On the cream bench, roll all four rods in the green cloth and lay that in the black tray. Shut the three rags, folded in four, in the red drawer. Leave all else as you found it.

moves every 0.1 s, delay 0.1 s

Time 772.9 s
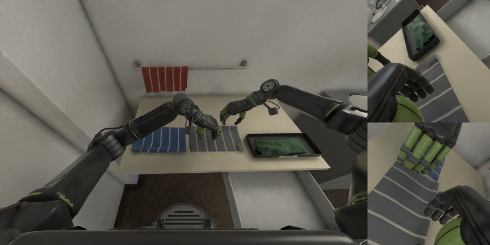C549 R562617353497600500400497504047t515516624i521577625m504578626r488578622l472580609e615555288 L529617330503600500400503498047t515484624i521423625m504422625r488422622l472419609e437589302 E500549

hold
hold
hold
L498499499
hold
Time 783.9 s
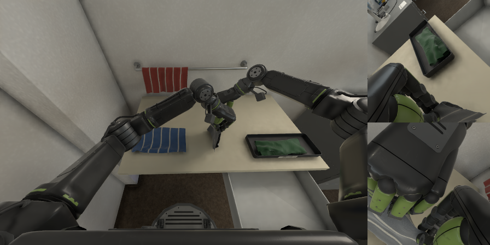C549 R545605356497600498400497501000t516532624i521546624m504544624r487547622l472549609e607550295 L544605332503600503400503501001t514469624i521454624m504452626r487451622l472451609e452580307 E500549

hold
hold
hold
R499492492 L499492492
R499485485 L499485485
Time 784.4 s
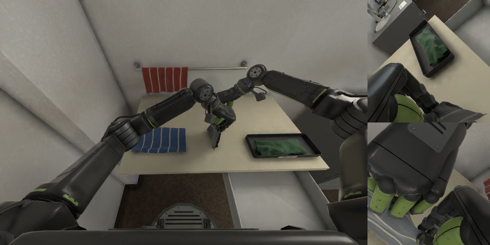C549 R545605356497600498400497501000t516532624i521546624m504544624r487547622l472549609e607550295 L544605332503600503400503501001t514469624i521454624m504452626r487451622l472451609e452580307 E500549

R500481482 L499481482
R499482483 L499483483
R499489490 L498489489
hold
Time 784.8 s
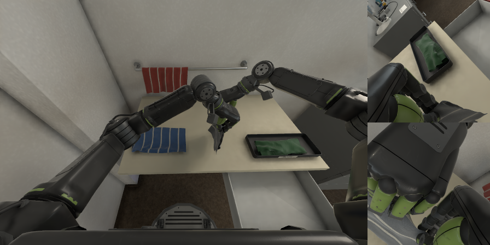C549 R545598350497600498400497501000t516532624i521546624m504544624r487547622l472549609e611547291 L544598326503600503400503501001t514469624i521454624m504452626r487451622l472451609e451578308 E500549

hold
hold
hold
hold
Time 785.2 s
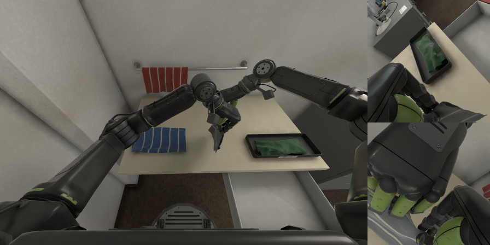C549 R545597349497600498400497501000t516532624i521546624m504544624r487547622l472549609e612547291 L544597326503600503400503501001t514469624i521454624m504452626r487451622l472451609e451578308 E500549

hold
R499499499
B496499500
B486498500
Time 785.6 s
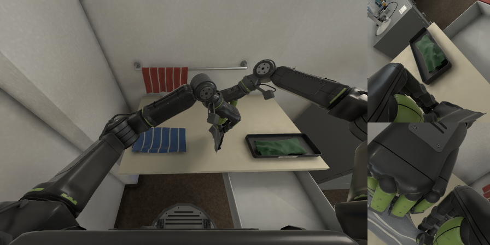C549 R545597349497600498400497501000t516532624i521546624m504544624r487547622l472549609e612547291 L544597326503600503400503501001t514469624i521454624m504452626r487451622l472451609e451578308 E500549

B472495500
B458493500
B448491500
B444490499
